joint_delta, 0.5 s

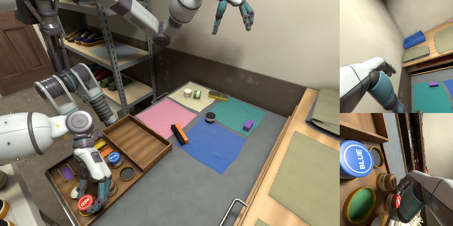R joints 23 53 -55 124 -19 -94 46, 448 -351 46, 1 -68 -73, 100 1 0, 46, tips 22 23 153, 30 90 155, 6 91 155. L joints 36 44 5 125 32 -96 29, 634 427 420, 17 4 -98, -96 -22 -18, 119, tips 21 14 152, 30 -130 154, 6 -130 154. Torso joints 527. Base. Camera 804 -412 606, -39 66 -64, 87 50 -2

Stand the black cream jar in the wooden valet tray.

R500500500501500499500508t500497500i500506500m500505500 B500500500
